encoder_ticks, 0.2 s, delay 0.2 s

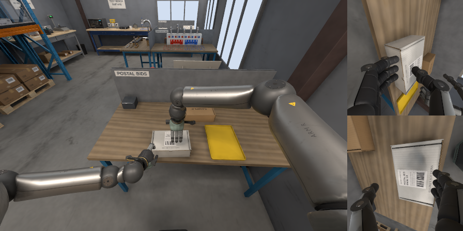R joints 96 12 -108 84 -67 -12 -18, 636 -28 185, 36 0 -93, -93 0 -36, 122, tips 0 -70 145, 23 68 147, 0 70 146, -23 68 147. L joints 52 50 -96 125 8 -64 -103, 524 106 126, 75 -18 -64, 62 -15 77, 29, tips 0 24 145, 23 -22 146, 0 -22 146, -23 -22 147. Torso joints 810. Base. Camera 139 1 744, 75 -2 -66, -3 -100 0
3145,2185,817,3006,1280,1911,1844,122,0,-70,145,23,68,147,0,70,146,-23,68,147,2640,2618,951,3469,2140,1315,880,29,0,24,145,23,-22,146,0,-22,146,-23,-22,147,810,0,0,2048

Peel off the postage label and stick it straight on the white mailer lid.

3197,2370,815,3216,1257,1901,1860,120,0,-70,145,23,67,147,0,68,146,-23,68,146,2665,2758,981,3469,2010,1570,883,37,0,30,145,23,-28,147,0,-28,147,-23,-28,147,811,0,0,2048
